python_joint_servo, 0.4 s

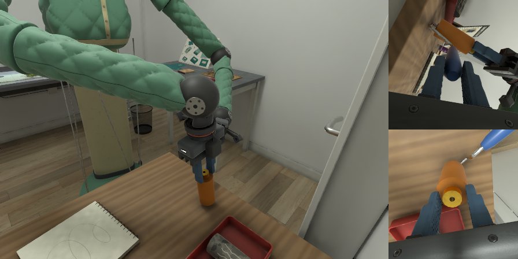R joints 71 7 -92 62 -100 70 -143, 887 146 117, 0 15 -99, -32 94 14, 34. L joints 15 48 -45 97 16 9 -50, 768 252 76, 77 -62 -13, 22 7 97, 23. Torso joints 871. Base. Camera 1246 -83 472, -77 42 -48, 46 89 3
right.servo_j([1.243, 0.130, -1.602, 1.090, -1.750, 1.229, -2.492])
right.gripper.move(0.034)
left.servo_j([0.255, 0.840, -0.777, 1.686, 0.274, 0.149, -0.879])
left.gripper.move(0.023)
torso.move(0.871)
base.move(0.000, 0.000, 0.000)

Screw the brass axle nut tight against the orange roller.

right.servo_j([1.243, 0.127, -1.602, 1.086, -1.749, 1.230, -2.493])
right.gripper.move(0.000)
left.servo_j([0.255, 0.840, -0.777, 1.686, 0.275, 0.148, -0.878])
left.gripper.move(0.014)
